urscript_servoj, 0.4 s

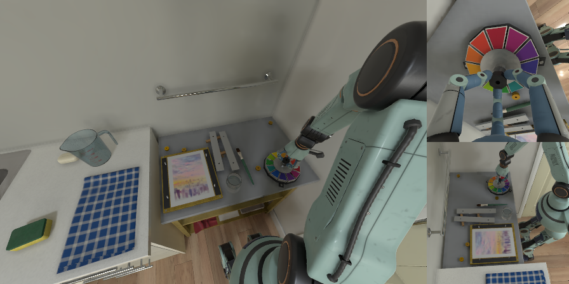R joints 37 22 123 17 24 -166, 333 -255 80, 11 -4 -99, -40 91 -8, 27, tips 0 -20 146, 18 11 146, -20 11 146. Torso joints 275. Base. Camera 47 191 700, 61 -16 -78, -25 -97 0
servoj([0.6485, 0.3799, 2.1424, 0.2992, 0.4102, -2.8991])
rq_move(207)
set_thumb([0.000, -0.020, 0.146])
set_index([0.018, 0.011, 0.146])
set_middle([-0.020, 0.011, 0.146])
set_torso([0.275])
set_base([0.000, 0.000, 0.0000])

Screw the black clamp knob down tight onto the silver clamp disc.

servoj([0.6482, 0.3930, 2.1428, 0.3088, 0.3970, -2.9086])
rq_move(234)
set_thumb([0.000, -0.005, 0.138])
set_index([-0.001, 0.000, 0.136])
set_middle([-0.001, -0.001, 0.135])
